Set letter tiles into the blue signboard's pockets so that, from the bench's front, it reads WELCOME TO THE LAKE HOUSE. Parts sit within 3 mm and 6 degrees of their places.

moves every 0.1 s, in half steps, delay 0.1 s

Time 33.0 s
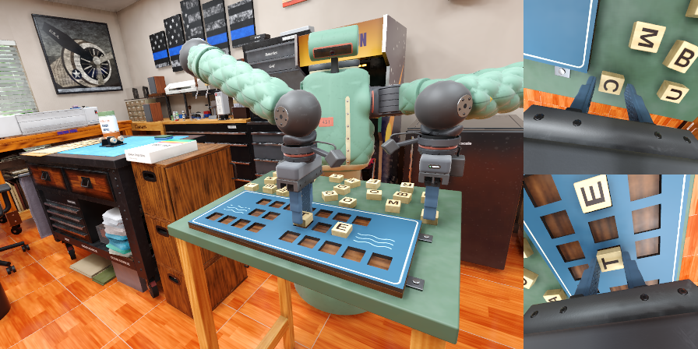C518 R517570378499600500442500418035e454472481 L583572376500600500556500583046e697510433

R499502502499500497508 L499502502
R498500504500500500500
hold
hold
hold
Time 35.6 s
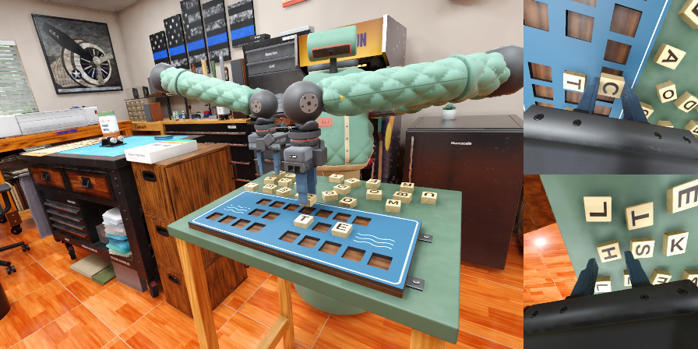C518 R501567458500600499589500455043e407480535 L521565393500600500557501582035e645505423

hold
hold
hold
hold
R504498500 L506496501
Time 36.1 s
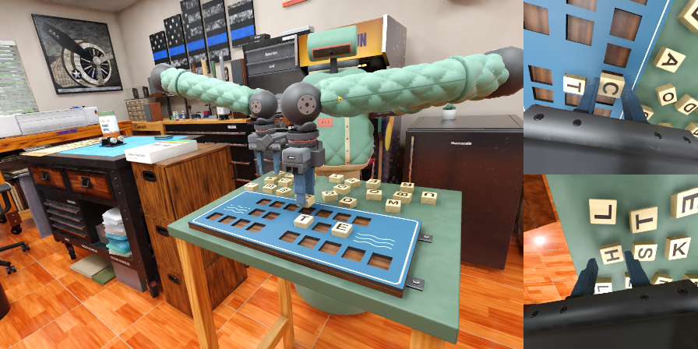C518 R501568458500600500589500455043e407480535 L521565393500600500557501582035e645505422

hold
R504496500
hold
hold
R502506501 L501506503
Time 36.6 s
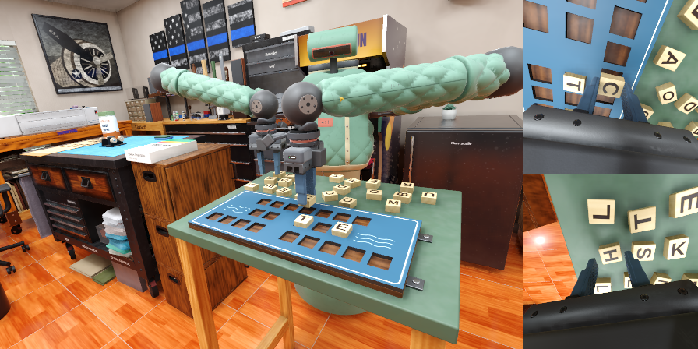C518 R501568458500600500589500455043e407480535 L522565393500600500557501582035e645505423

R502516501 L502514501501502498500
R504520502 L502520501
R503518503 L502518501500500500500
R501514503500502500500 L503514503
R501510503500502500481 L503508503499500502511
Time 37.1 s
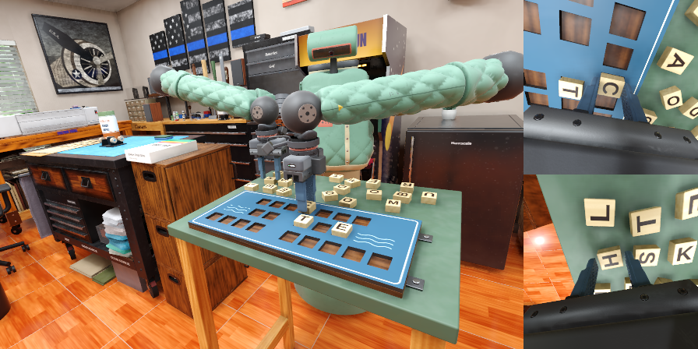C518 R501573458500600500589500455043e407482533 L522570393500600500558500582035e645507422

hold
hold
L502498501
hold
hold
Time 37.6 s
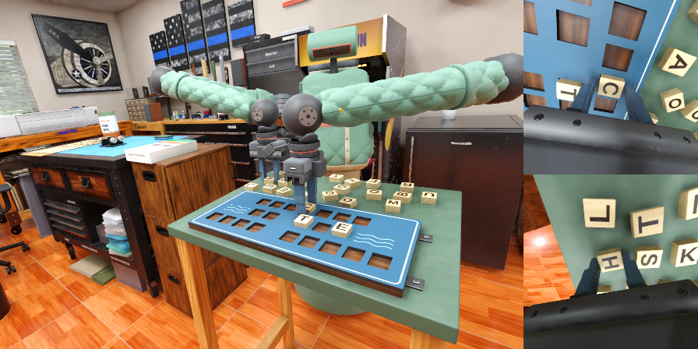C518 R501573458500600500589500454035e407482533 L521571393500600500558500582046e645508422

R502496501 L504494502
R504484502e505494493 L504482502
R503468499e505488498 L504470502
R500456489500506500500e505486498 L511468505
R498454475500514500500e512486488 L520476509
R497464448500528500500e517488471 L538486513
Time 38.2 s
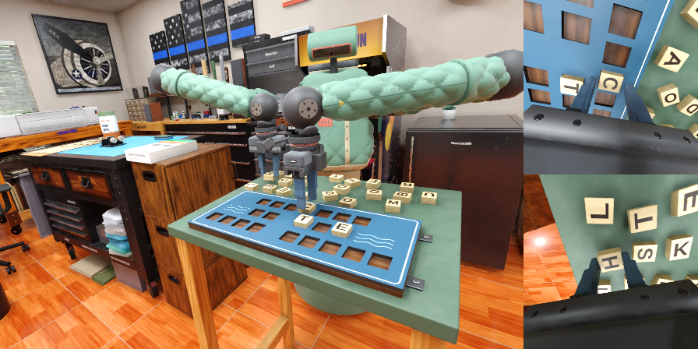C518 R501567456500600500588500452035e408478534 L523566394500600500558500582046e647505422

R495476421500540500500e528486451 L555494520500502500500
R494486395500554500500e538484434 L573498528500504500500
R496494385499562502500e546486422 L579498535
R499498379497566501500e553490414 L580496542500502500500
R501498376497568501500e559492410 L580496546501504498500
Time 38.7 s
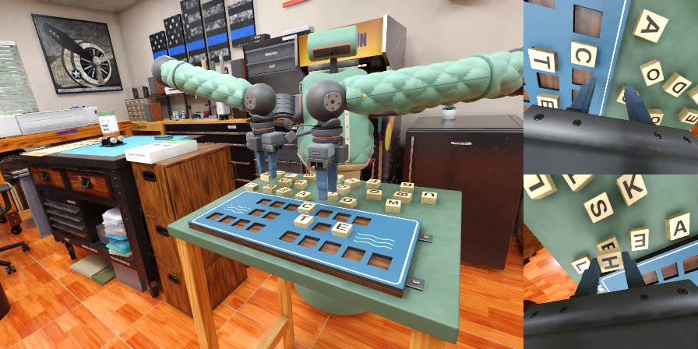C518 R500563431500600501557501418035e418473518 L539566400500600499559501580046e666504424

R505496375497568501500e565496408 L577496549
R510496373497568501500e571500404 L575496553502504501500
R515498373497568501500e578504403 L574498555502504501500
R518498375498568499500e582508403 L573498558
R522498376498568499500e587514403 L566500562501502498500
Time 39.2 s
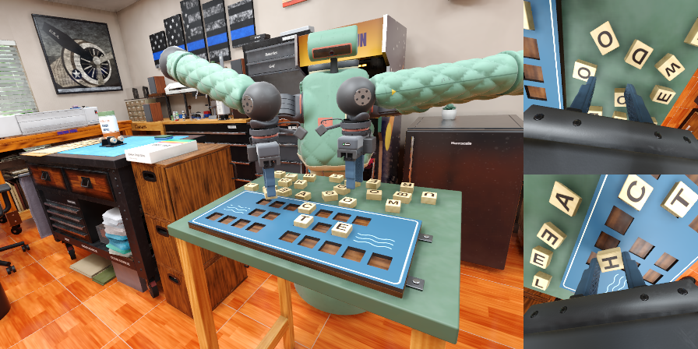C518 R502563397500600501498501400035e436471496 L559565414500600500562501578046e687504430

R524500382499566502500e590522404 L562500562500504500500
R525504395499558502500e590528411 L554502557500504500500
R524506410497550501500 L545504551
R516506439497534501500 L529506537
R507506464497520501500 L517504525
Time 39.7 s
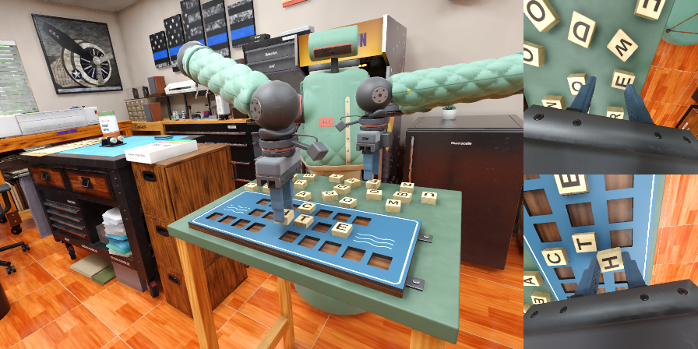C518 R508564369500600501447501415035e455474479 L574567428500600499564501577046e700505435

R502502486498510499500 L505502513
L499498506e495502498
Le493500497
L499496502500502500500
hold
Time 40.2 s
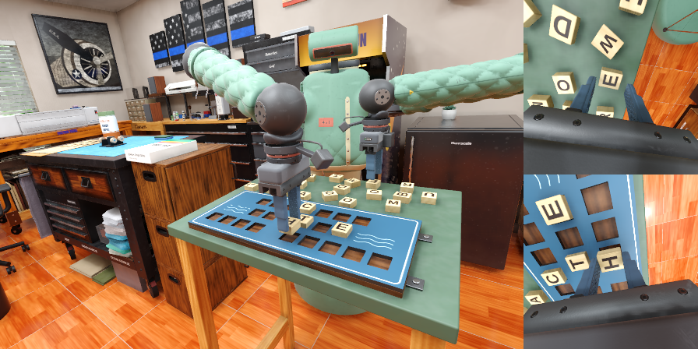C518 R509565365500600500442500419035e457475477 L575568430500600500564500577046e701505436

R499498502
hold
hold
R497496503 L497496503
R496496505 L494498504
hold
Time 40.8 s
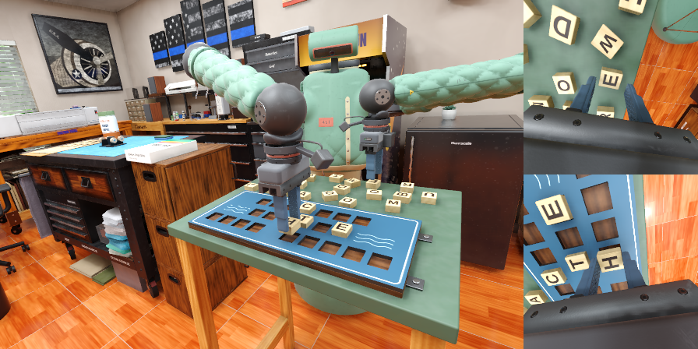C518 R509565365500600500442500418035e456475477 L575568430500600500564500576046e700505435

hold
hold
R499506502 L501506503
R499514502 L501514503
R499518502 L499518502
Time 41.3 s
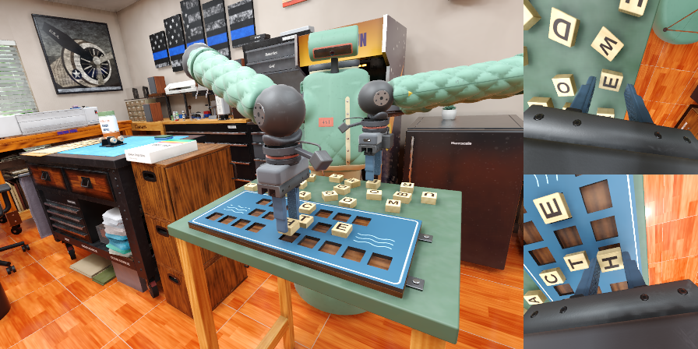C518 R508567366500600500442500418035e456476477 L575570430500600500564500576046e700506435

R498518504e502536481 L499518502
R498516504e497542483 L499516502
R498510504500500500510e498540484 L499510502500500500478
R499502502500500500506e505532485
hold
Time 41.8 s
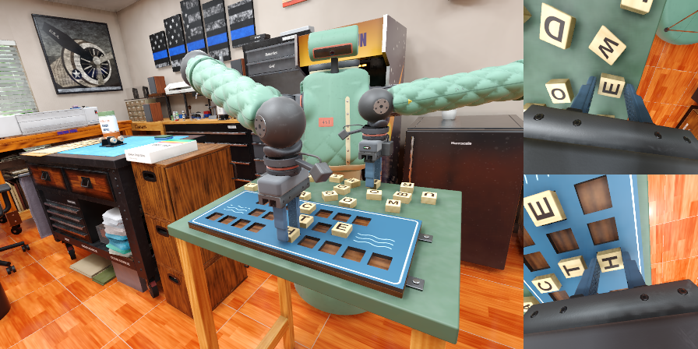C518 R508571366500600500442500418045e454481476 L575574430500600500564500576035e700508435

hold
R501494503
R501482503 L499484502
R498470504 L500468500500498500500
R496470509 L499458493500490500500
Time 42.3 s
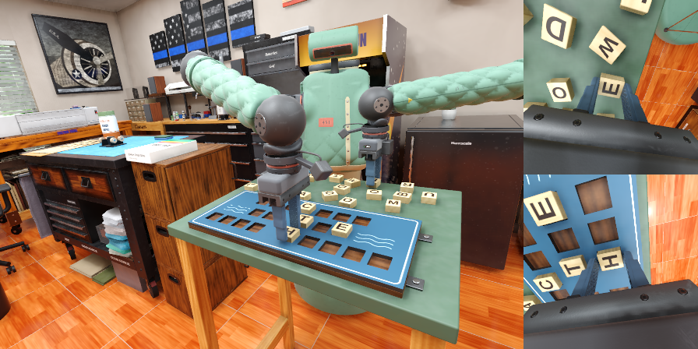C518 R508568366500600500442500418041e454480477 L575571430500600500564500577035e701507435

R495476517 L499456482500478500500e489482500
R493486530500502500500 L496464459500460500500e490484498
R490494542 L495474437500440500500e483490495
R488498552500502500500 L493486416500422500500e480498491
R491498560500502500500 L490494404498408499500e471498487
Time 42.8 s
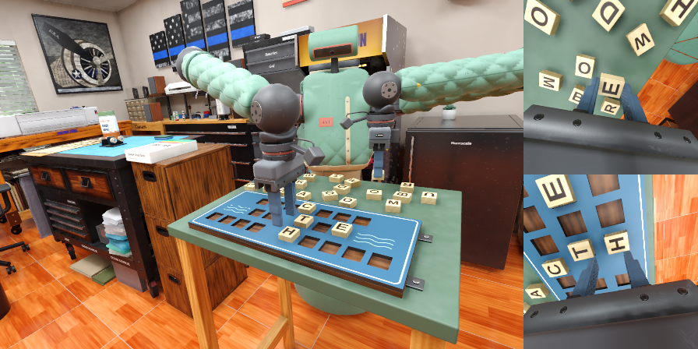C518 R506566374500600500441500419041e448476483 L574563416500600500525500597035e699502435

R495496561500504500500 L487498402498404499500e463500484
R498496563 L482496402498400499500e452498481
R501498562500502500500 L479496405498404499500e450500480
R506496560500504500500 L474496405497404501500e442500479
R511496559 L470498406497402501500e434500477
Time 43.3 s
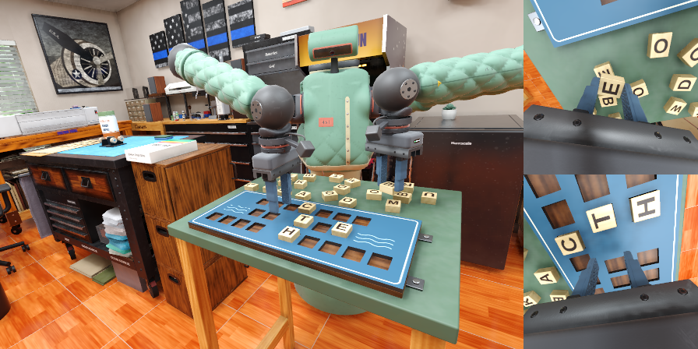C518 R506565390500600500439500421041e440471492 L569563390500600500439500579035e688500431

R514496557502502501500 L468498409499402502500e427500477
R519496556502502501500 L463496411499402502500
R524498554500504500500 L460496412498404499500
R527496552 L455498414498404499500e405506478
R531496553501504498500 L450498415498402499500e397504481
